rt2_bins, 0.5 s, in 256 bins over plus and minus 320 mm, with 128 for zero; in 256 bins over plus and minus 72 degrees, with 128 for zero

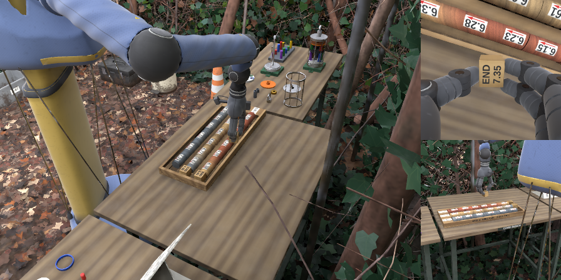R 663 -295 125, -5 1 -100, 26 97 0, 25, tips 0 -24 175, 15 24 178, -15 24 178. Base. Camera 605 -1410 953, -3 79 -61, 100 1 -4

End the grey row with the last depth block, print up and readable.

0 75 112 127 128 129 212 238 128 128 128 128 128 128 128 128 128 128 128 128
